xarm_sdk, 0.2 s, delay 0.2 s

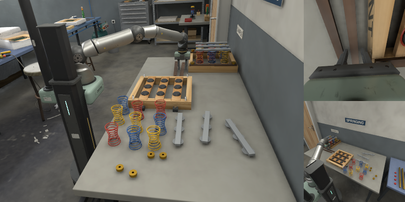R 468 -585 22, 0 0 -100, -1 -100 0, 41. Base. Camera -1129 -676 628, 86 18 -48, 18 -98 -6
arm.set_servo_cartesian([468.3, -585.0, 22.3, -179.8, 0.1, -0.7])
arm.set_gripper_position(313)
base.move(0.0, 0.0, 0.0)

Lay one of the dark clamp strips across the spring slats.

arm.set_servo_cartesian([468.7, -585.0, 14.2, -179.9, 0.0, -0.7])
